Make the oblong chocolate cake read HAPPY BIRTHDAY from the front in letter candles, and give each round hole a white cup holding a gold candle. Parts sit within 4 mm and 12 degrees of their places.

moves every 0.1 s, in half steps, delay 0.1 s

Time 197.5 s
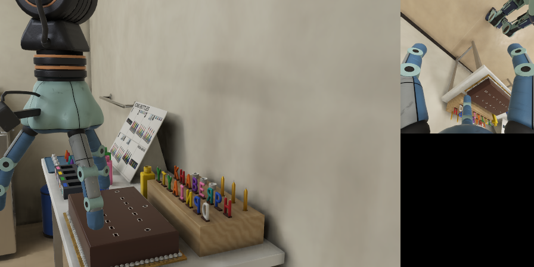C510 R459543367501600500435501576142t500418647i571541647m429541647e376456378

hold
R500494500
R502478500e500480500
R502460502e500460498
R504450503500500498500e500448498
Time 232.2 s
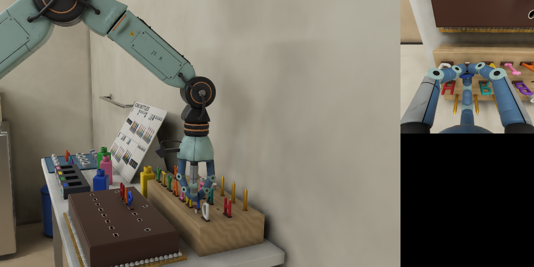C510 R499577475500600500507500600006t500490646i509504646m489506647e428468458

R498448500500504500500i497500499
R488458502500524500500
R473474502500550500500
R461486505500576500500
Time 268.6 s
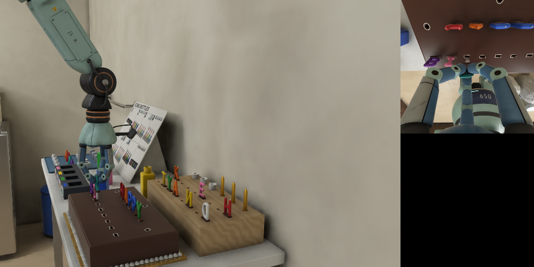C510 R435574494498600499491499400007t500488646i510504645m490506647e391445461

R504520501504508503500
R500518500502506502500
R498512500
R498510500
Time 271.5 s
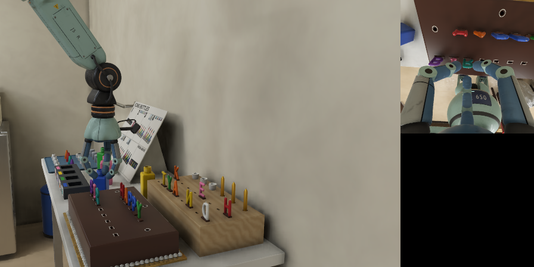C510 R438571497498600501506501400026t500479647i518510646m481511647e392445461

R550492545502394498500
R550496545502394498500
R552498545504394499500
R552498545504394499500
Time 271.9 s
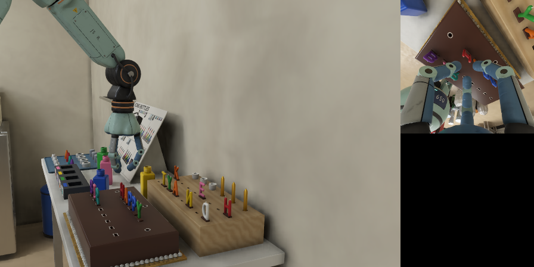C510 R449569507498600500574501433026t500479647i518510646m481511647e398450467

R552498545502392498500
R552500547502390498500
R550504547502390498500
R547506543502394498500
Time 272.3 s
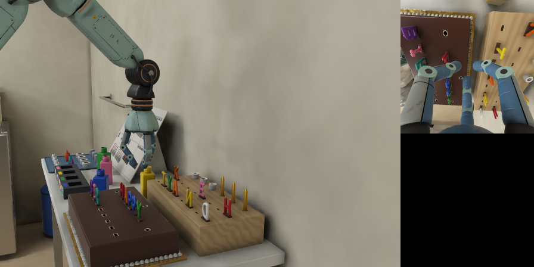C510 R461568517499600500600501508026t500479647i518510646m481510647e406456473

R543506538502394498500
R538508533502392498500
R529512526500392498500
R522514519500398498500
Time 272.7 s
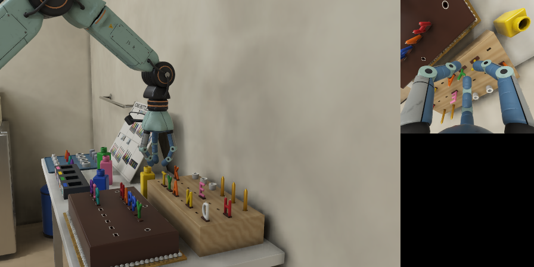C510 R471570526499600500562500578026t500479647i518510646m481510647e412463479

R514514514502424500500
R507512507502456500500
R504506501500480498500
hold
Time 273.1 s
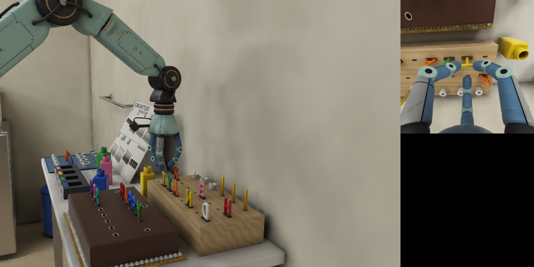C510 R474573529499600500510500600026t500479647i518510646m481510647e415467481

R500500500500500500500
hold
R500502500
R498514500
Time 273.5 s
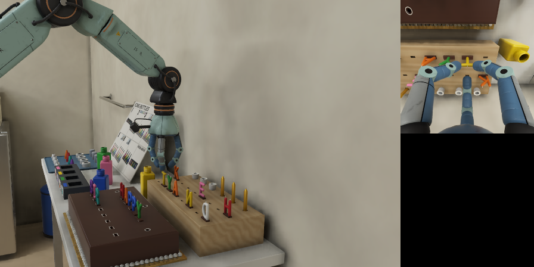C510 R474573529500600500507500600026t500479647i518510646m481510647e415467482

R498528502
R498534502
R500534500t500506500i496498500m506497500
R500528498t500510500m509495500
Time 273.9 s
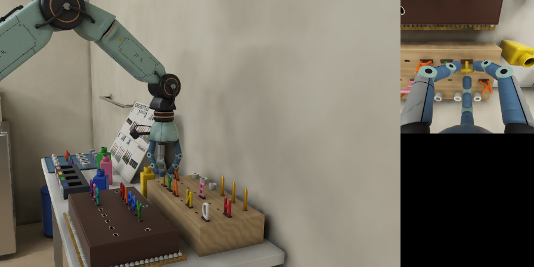C510 R474579529500600500507500600026t500479647i518510646m481510647e417469483

R500518500t500505500i496498500m505497500
R500508500t500505500i495498500m505497500
R500502500i496498500m503498500
Ri496498500
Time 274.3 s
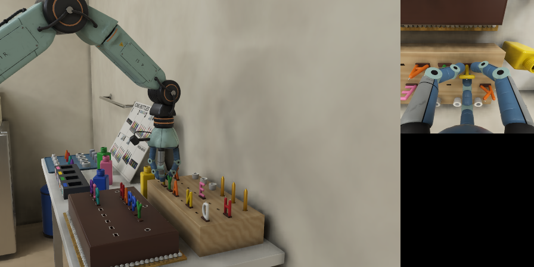C510 R474582529500600500507500600012t500487647i513508647m488507647e418471484

Rt500504498i496497498m506497497
Rt500504498i496497498m506497497
Rt500504498
R500494500m504497498
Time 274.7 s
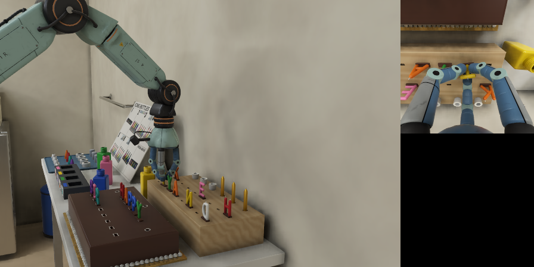C510 R474582529500600500507500600006t500489646i510506646m491506647e418471484

R500486500i497499498
R500476500
R500466500
R500454500
